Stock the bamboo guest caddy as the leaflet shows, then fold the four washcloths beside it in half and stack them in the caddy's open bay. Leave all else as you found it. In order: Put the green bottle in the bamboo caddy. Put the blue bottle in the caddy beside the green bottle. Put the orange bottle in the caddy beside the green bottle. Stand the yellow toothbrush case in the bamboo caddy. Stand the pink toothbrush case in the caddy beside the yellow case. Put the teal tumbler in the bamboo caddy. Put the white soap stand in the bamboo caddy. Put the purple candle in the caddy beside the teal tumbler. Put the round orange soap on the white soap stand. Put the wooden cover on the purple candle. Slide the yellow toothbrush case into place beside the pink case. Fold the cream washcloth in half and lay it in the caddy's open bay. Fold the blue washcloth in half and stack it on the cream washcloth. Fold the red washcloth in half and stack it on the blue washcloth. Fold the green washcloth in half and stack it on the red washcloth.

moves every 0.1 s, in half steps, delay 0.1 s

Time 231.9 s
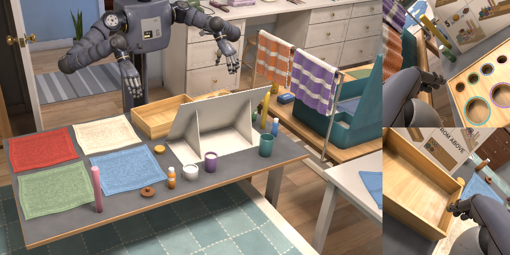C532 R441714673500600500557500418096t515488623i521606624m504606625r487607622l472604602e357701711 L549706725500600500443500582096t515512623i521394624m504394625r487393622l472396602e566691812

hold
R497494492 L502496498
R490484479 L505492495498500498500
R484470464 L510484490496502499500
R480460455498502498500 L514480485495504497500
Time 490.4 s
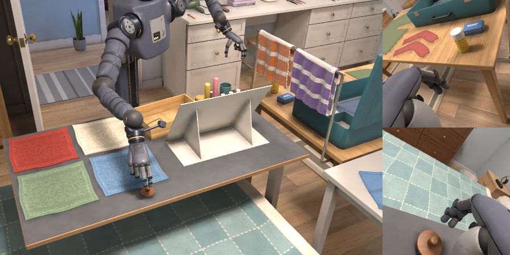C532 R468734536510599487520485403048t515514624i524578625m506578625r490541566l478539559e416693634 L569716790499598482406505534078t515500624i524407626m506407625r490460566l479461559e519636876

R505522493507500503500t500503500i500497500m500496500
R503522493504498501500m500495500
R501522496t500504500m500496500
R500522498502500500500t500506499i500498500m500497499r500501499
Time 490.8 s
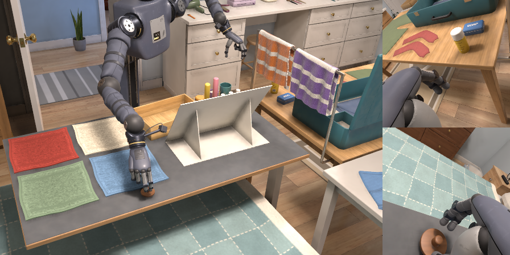C532 R469739534509599492521490403038t515520625i523573625m506573625r490540566l478539559e422692633 L569716790499598482406505534078t515500624i524407626m506407625r490460566l479461559e519636876

R500516500t501513497i500494499m500494498r500500497l501500498
R500510500t500502500i500499500m500499500r500501500l501500500
Rt500497501i500501500m500502501r500500501l500500501
hold
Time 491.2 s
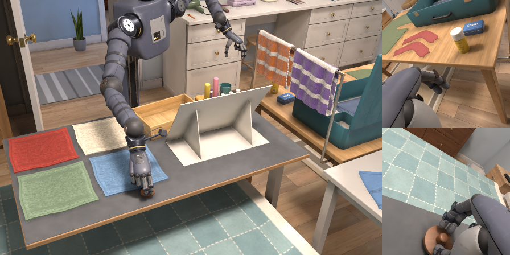C532 R469742534509599493521491403024t516529623i523568625m506568624r490540565l479539558e424692633 L569716790499598482406505534078t515500624i524407626m506407625r490460566l479461559e519636876

Rt499494501
hold
Rt499503500i500497500m500496500
Rt500505500i500496500m500495500
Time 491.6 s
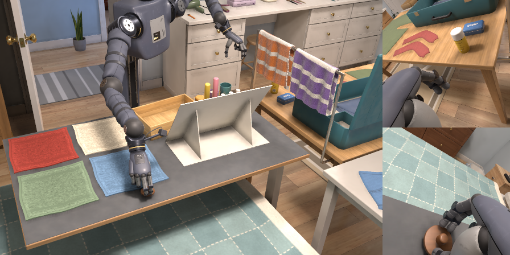C532 R469742534509599493521491403033t515523624i523571625m506571625r490540566l478539560e423692633 L569716790499598482406505534078t515500624i524407626m506407625r490460566l479461559e519636876

R500504500m500495500
Rt500505500i500496500m500495500
Rt500505500i500496500m500495500
Ri500496500m500495500
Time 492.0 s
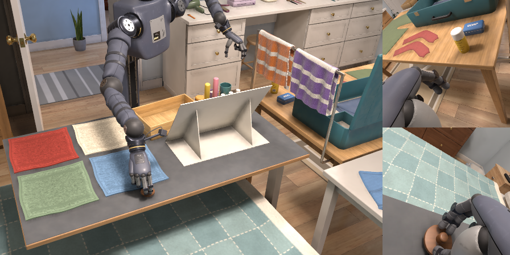C532 R469742534509599493521491403024t515527624i523567625m506566625r490540566l478539560e424692633 L569716791499598482406505534078t515500624i524407626m506407625r490460566l479461559e519636876

Rt500505500i500496500m500495500
Rt500505500i500496500m500495500
Rt500505500i500496500m500495500
Rt499505500i500496500m500499500
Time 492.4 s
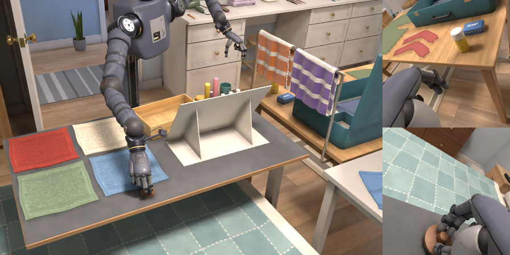C532 R469742534509599493521491403014t516532625i523562625m506560626r490540566l478539560e424692633 L569716790499598482406505534078t515500624i524407626m506407625r490460566l479461559e519636876

Rt499506499i500495500
Rt499502499i500499500m500498499
R500496500t500507498i499498499m500494498r500500499l501500499e500492500 L500490498e500492500
R500480500t501512496i499495498m500492497r500500497l501500497e500476500 L500476498e500478500
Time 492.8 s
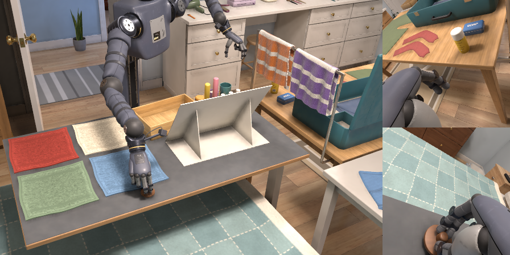C532 R469742534509599493521491403009t515535625i524559626m506559626r490540566l478539560e424692633 L569716790499598482406505534078t515500624i524407626m506407625r490460566l479461559e519636876

R500460498t502515495i499494498m499492497e500462500 L500460500e500462500
R500448500t501510497i500496499m499495498r500500497e498456498 L498452502e498452500
R500448500r500500497l501500497e498456498 L498450502e498452500
R500452500i499495498r500500497e498458500 L500454500e500456500
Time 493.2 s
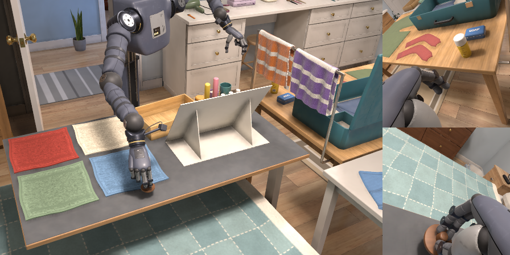C532 R469735534509599493521491403007t516536624i524559625m506557625r490540563l479539557e423685633 L569708790499598482406505534078t515500624i524407626m506407625r490460566l479461559e519628876

R500458500r500500497e500460500 L502458498e502460500
R500460500r500500497l500500498e500460500 L500460500e502460500
R500464500e502460500 L500464500e502462500
R498474500t501510497r500501497l500500498e504464501 L500474500e506472499
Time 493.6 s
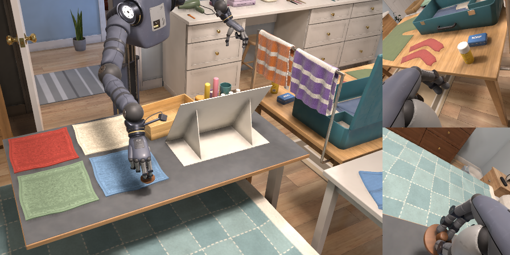C532 R469725534509599493521491403007t516536624i524559625m505557625r490540560l479539554e423676633 L569698790499598482406505534078t515500624i524407626m506407625r490460566l479461559e519619876

Rl500501498e502480502
hold
Rt501511496i499494498m500495498r499501499
Rl500501499
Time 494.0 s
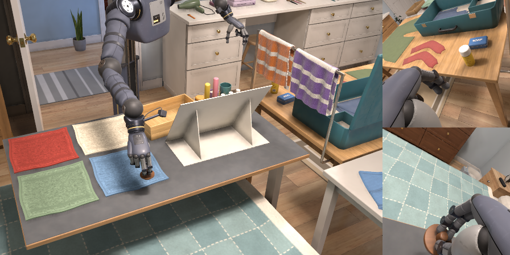C532 R469722534509599493521491403007t516536624i524559625m505557625r491541557l479540552e424671633 L569695790499598482406505534078t515500624i524407626m506407625r490460566l479461559e519615876

Rr499501499
R499498504r500502499
R497498517500498500500l500501500
R494500536500494502500
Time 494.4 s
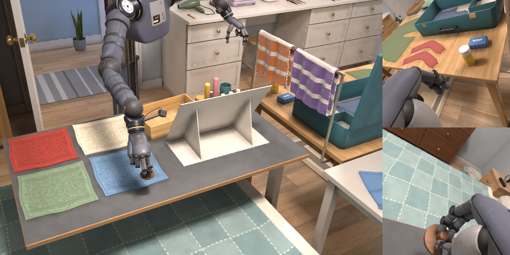C532 R469722534509599493521491403007t516536624i524559625m506556625r490542556l478541551e423671633 L569695790499598482406505534078t515500624i524407626m506407625r490460566l479461559e519615876

R489500555500490500500
R488498569500488500500
R485498578500486500500
R486500584502486500500
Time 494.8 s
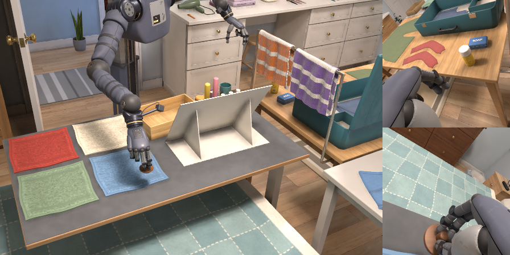C532 R467722545508599493527491404006t516536624i524559625m506556625r490543556l478542551e408675637 L569695790499598482406505534078t515500624i524407626m506407625r490460566l479461559e519615876

R486500586502484500500
R488500585502484500500
R490500585502486500500
R495500586502486500500
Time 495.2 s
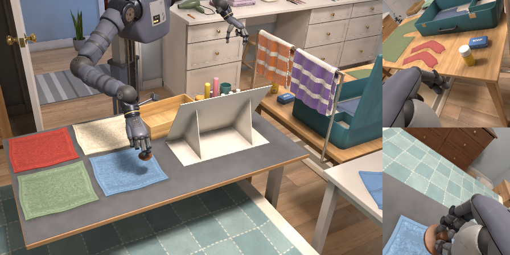C532 R464722564509599494538491408006t516536624i524559625m506556625r490543556l478542551e390674644 L569695790499598482406505534078t515500624i524407626m506407625r490460566l479461559e519615876

R505502588502484500500
R516502591502482500500
R524502589502482500500
R526504591502482500500
